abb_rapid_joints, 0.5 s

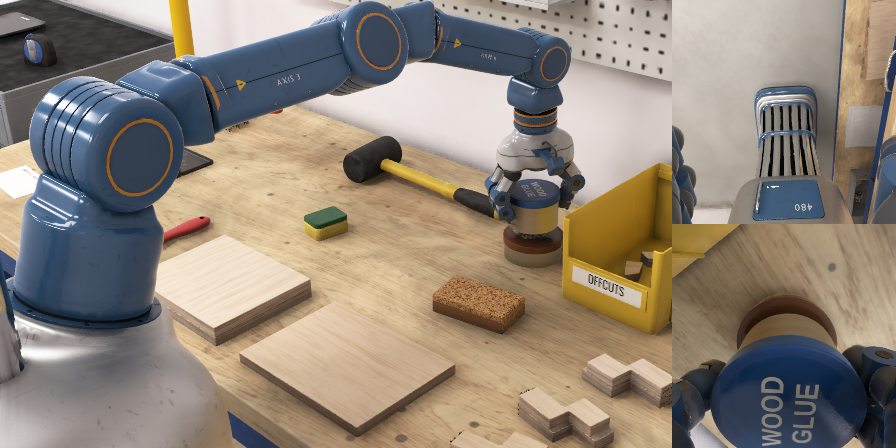R joints 87 63 -24 31 26 66 -155, -6 -817 991, 0 -5 -100, 57 82 -4, 63, tips 0 -42 115, 16 43 117, -15 43 117. L joints -31 43 -10 77 -12 69 119, 517 -7 1237, 0 0 -100, 0 -100 0, 115, tips 0 72 116, 15 -71 117, -15 -71 117. Torso joints 348. Camera -808 265 1656, 67 -58 -46, -68 -73 -6
T_ROB_R: MoveAbsJ [87.2,63.0,-24.4,30.7,25.7,66.2,-155.4], vmax, fine, tool0;
T_ROB_R: g_MoveTo 62.8;
T_ROB_R: Set_thumb [0.0,-42.4,115.4];
T_ROB_R: Set_index [15.5,43.1,117.2];
T_ROB_R: Set_middle [-15.4,42.9,117.2];
T_ROB_L: MoveAbsJ [-31.4,43.1,-10.0,76.6,-12.3,69.3,118.8], vmax, fine, tool0;
T_ROB_L: g_MoveTo 114.6;
T_ROB_L: Set_thumb [0.0,72.0,115.6];
T_ROB_L: Set_index [15.2,-70.7,117.3];
T_ROB_L: Set_middle [-15.2,-70.7,117.3];
Set_torso [348.2];

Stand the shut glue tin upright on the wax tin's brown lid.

T_ROB_R: MoveAbsJ [88.1,66.3,-24.1,26.4,25.7,66.8,-154.5], vmax, fine, tool0;
T_ROB_R: g_MoveTo 47.8;
T_ROB_R: Set_thumb [0.0,-26.9,111.7];
T_ROB_R: Set_index [13.5,28.1,114.2];
T_ROB_R: Set_middle [-14.7,28.2,114.4];
